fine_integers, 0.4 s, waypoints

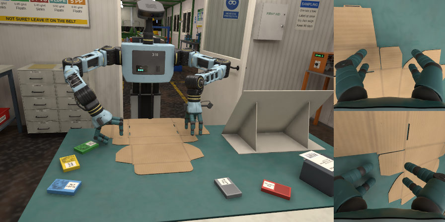R 577 -187 886, 0 50 -86, 1 86 50, 58, tips 19 -38 119, 19 36 119, -19 36 119, -19 -38 120. L 559 171 903, 16 1 -99, 99 -1 16, 93, tips 19 54 131, 19 -55 131, -19 -57 131, -19 54 131. Base. Camera 1522 -133 1347, -93 17 -34, 16 99 4
57742,-18701,88561,172,30336,8162,5835,1853,-3812,11939,1857,3643,11903,-1857,3644,11903,-1857,-3836,11952,55862,17145,90281,21486,21277,1844,9314,1884,5417,13091,1857,-5517,13083,-1857,-5680,13073,-1857,5435,13107,0,0,0

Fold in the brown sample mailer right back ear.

57852,-18768,88607,160,30313,8140,5694,1853,-3644,11855,1857,3673,11966,-1857,3673,11966,-1857,-3663,11866,48371,8816,89144,22078,21886,622,9317,1879,5446,13087,1857,-5532,13064,-1857,-5527,13121,-1857,5452,13117,9,-16,0
